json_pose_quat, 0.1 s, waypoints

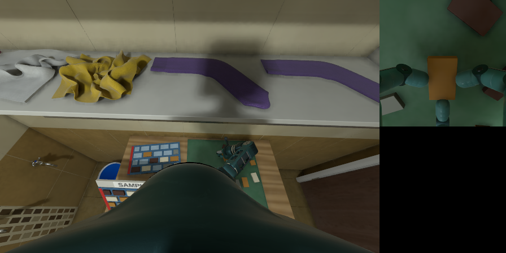R 385 -248 42, 0 -1 -100, -36 -93 1, 36, tips 0 -28 136, 23 13 137, -21 12 135. Base. Head 0 57. Camera 100 -1 892, 54 0 -84, 0 -100 0
{"arm": {"position": [0.385, -0.248, 0.042], "rotation": [0.003, 0.984, -0.181, 0.000], "gripper": 0.036, "thumb": [0.000, -0.028, 0.136], "index": [0.023, 0.013, 0.137], "middle": [-0.021, 0.012, 0.135]}, "base": [0.000, 0.000, 0.000], "head": [0.001, 1.000]}

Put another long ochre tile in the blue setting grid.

{"arm": {"position": [0.387, -0.224, 0.045], "rotation": [0.003, 0.990, -0.138, 0.001], "gripper": 0.022, "thumb": [0.000, -0.019, 0.132], "index": [0.012, 0.005, 0.130], "middle": [-0.015, 0.009, 0.132]}, "base": [0.001, 0.000, 0.000], "head": [0.004, 1.000]}
